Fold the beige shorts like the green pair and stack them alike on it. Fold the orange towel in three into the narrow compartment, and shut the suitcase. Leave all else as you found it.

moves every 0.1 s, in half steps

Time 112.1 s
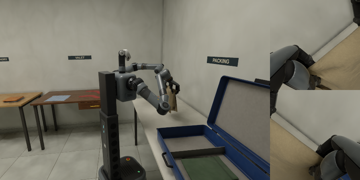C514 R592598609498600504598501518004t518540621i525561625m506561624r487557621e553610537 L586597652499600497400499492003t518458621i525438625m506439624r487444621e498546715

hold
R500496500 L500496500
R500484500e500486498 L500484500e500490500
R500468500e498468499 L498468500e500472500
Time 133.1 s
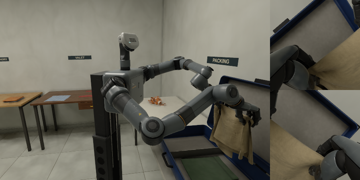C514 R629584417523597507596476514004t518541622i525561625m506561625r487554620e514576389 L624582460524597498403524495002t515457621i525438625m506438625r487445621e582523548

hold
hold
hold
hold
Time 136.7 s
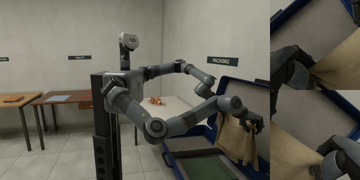C514 R638596421526596508595473514004t518541622i525561625m506561625r487554620e517579394 L634595463528596499404528495002t515457621i525438625m506438625r487445621e583528548

R521538503 L522538505
R519540503501500496500 L519540503501500496500
R516538504 L515540502501498496500
R507538502499500496500 L508536500499500496500
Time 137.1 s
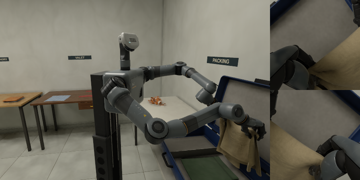C514 R642605421529595509595470513004t518541622i525561625m506561625r487554620e518582398 L638604464530595499405530494002t515457621i525438625m506438625r487445621e584533546

R500534498499500496500 L500534500499500496500
R487532499501500496500 L485532500
R477532498501500496500 L475530498501500496500
R468530496501500496500 L468530498
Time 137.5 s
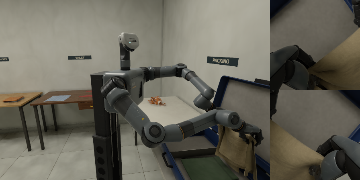C514 R639612421531595509594468513004t518541622i525561625m506562625r487554620e515586398 L635611464533594499406533495002t515457621i525438626m506438625r487445621e585536545

R463528493501500496500 L462530495499500496500
R461528493 L462528495
R462528495 L462530495
R466530496 L464530497
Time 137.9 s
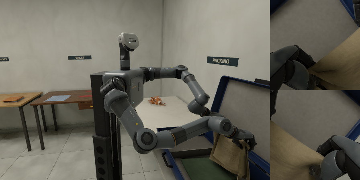C514 R631619420533594509593466513004t518541622i525561625m506562625r487554620e506592396 L627618462534594499406534495002t515457621i525438626m506438625r487445621e585539542

R468530498 L466530496
R468530498 L470530495
R468530496 L468530496
R470530495 L468530496
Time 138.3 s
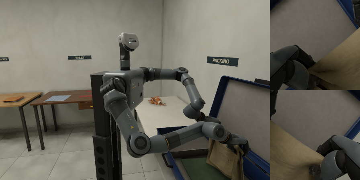C514 R625626419533594509593466513004t518541622i525561625m506562625r487554620e500596395 L621624462534594499406534495002t515457621i525438626m506438625r487445621e585543540

R468530496500500502500 L468530496500500502500
R468530496e473508490 L468528496
R468530496 L468528498500500502500
R468530496500500502500 L468530496
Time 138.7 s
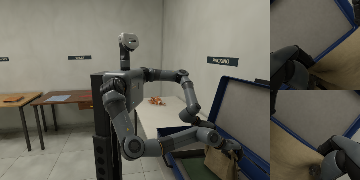C514 R618632418532594509594467513004t518541622i525561625m506562625r487554620e493599394 L614631461533594499406533495002t515457621i525438626m506438625r487445621e585547537

R468528498 L468530496500500502500
R470528495499498502500 L468528496499500502500
R468530496499498502500 L468528498499500502500
R468528498500500502500 L468528496500500502500
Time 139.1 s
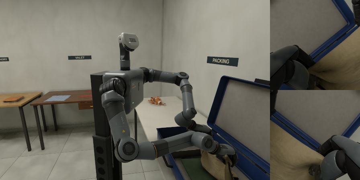C514 R611639417530595509594469514004t518541622i525561625m506562625r487554620e487601393 L607637460531595499405531495002t515457621i525438626m506438625r487445621e585551534

R468528496501500504500 L468528496501500504500
R467528494 L468528496e496510476
R468530496499500502500 L468530498499498502500e496500470
R468530498499500502500 L468528496499500502500e495506470
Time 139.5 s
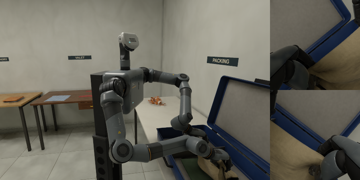C514 R604645416528596508595471513004t518541622i525561625m506561625r487554620e481602393 L600644459530596498405529494002t515457621i525438625m506438625r487445621e584554529

R468528496499500504500 L466528496501500504500e495514479
R468528496 L468526496501500504500e494512475
R468528496499498504500 L468528496499500504500e494502468
R468528496499498504500 L468528496499500504500e493508473
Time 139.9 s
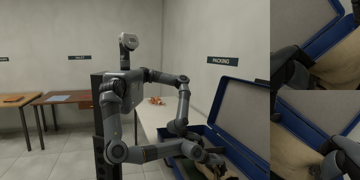C514 R597651415525596508596474514004t518541622i525561625m506561625r487554620e475603393 L593650458527596498404527495002t515457621i525438625m506438625r487445621e583556523

R468528496501500504500 L468526496501500504500e494516483
R468526498501500504500 L468524498501500506500
R472522497499500504500 L473522499499500504500
R477518498 L475520498499500504500
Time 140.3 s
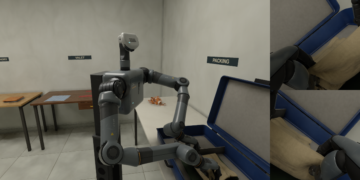C514 R591656414522597508596477514004t518541622i525561625m506561625r487554620e470604392 L587655457524597498403524495002t515457621i525438625m506438625r487445621e581559520

R481516499499500502500 L481516499
R489508499 L489508499
hold
L500500500
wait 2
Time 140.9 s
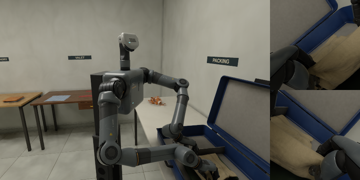C514 R589658414522597507596478514004t518541622i525561625m506561625r487554620e468604393 L585657457523597499403523495002t515457621i525438625m506438625r487445621e580561519

hold
hold
L500500500
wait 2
R494504500501500498500 L494504501500500498500
R485508500501500496500 L486508502499500496500e493502479
R482512501502500491500 L482512501500498494500e490500469
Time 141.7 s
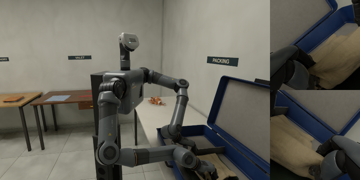C514 R587659414524597508596475514004t518541622i525561625m506561625r487554620e466604393 L584658457525597498403525495002t515457621i525438625m506438625r487445621e580562518

R480512501501500489500 L479514499501498489500e484508461
R477516500502500491500 L477514500501500489500e483512465
R479514499502500491500 L480514501501500489500e483510467
R482514501502500491500 L482512501500500492500e484508469
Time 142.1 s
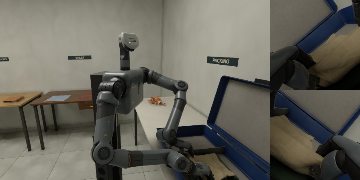C514 R583662414530595509594469513004t518541622i525562625m506561625r487554620e460606396 L579662457532595499405532495002t515457621i525438626m506438625r487445621e576563510

R486510502500500492500 L484510500500500494500e487504474
R492504500 Le492502484
hold
R500500500
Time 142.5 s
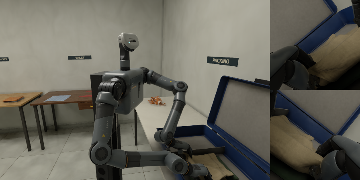C514 R582663414533594509593466513004t518541622i525562625m506561625r487554620e457607398 L578662457534594499406534495002t515457621i525438626m506438625r487445621e575564507

hold
hold
hold
R498498500t503527486i498479491m500488495r500498499 L498500500t506475487i498522491m500513495r500502500
Rt501514494i499487495m500493497r500502500 L498500500t504488495i499514495m500508497r500499500
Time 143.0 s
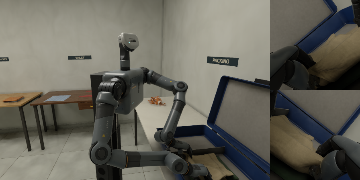C514 R582663414533594509593466513004t518541622i525562625m506561625r487554620e457607398 L578662457534594499406534495002t515457621i525438626m506438626r487444622e575564507

R498498500t499495501i500499499m500500499r499509501 L496498501t502507501i500502498m500501498r499493499
R498496499t499492502i500500499r499507501 Lt501510502i500501499m500502499r500495499
R496496499t499486502i500505500m500505500r499511500 L496496501t501515502i500495499m500496499r499490499
R496496499t500491501i500502500m500503500r500503500 L496496499t501510502i500497500m500498500r500497500
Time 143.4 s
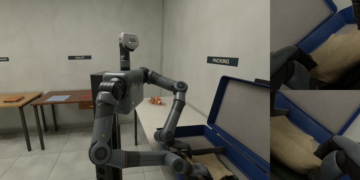C514 R581663414533594509593466513017t517530624i525564625m506564625r486564621e457606397 L577662457534594499406534495016t517469623i525437624m506437625r486436621e575564507

R496496501t500488500i501507500m500506500r499506500 L498496499t501513501i501493500m500493500r499493500
R498496500t500498500i500501500m500501500r500501500 L498496499t500503500i500498500m500498500r500498500
R498496500t500497500i501505500m500505500r499506500 L498496500t500503499i500495500m500494500r499494500
R496496499t500501500i500502500m500503500r500503500 L498496500t500499499i500498500m500498500r500498500
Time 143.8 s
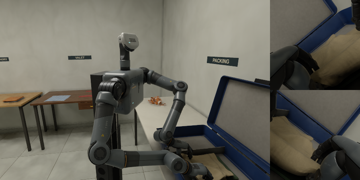C514 R581662414533594509593466513028t517524624i525568625m506568624r485569621e456606397 L577661457534594499406534495028t517476624i525432624m506432625r485431621e575563506

Rt500497500i501505500m500506500r499506500 L498496500t500503500i500495500m500495500r500495500
R496498501t500499500i500502500m500502500r500501500 L496496499t500502500i500498500m500498500r500498500
R498498500t500495500i500505500m500505500r500505500 Lt500505500i500495500m500495500r500495500
R498498500
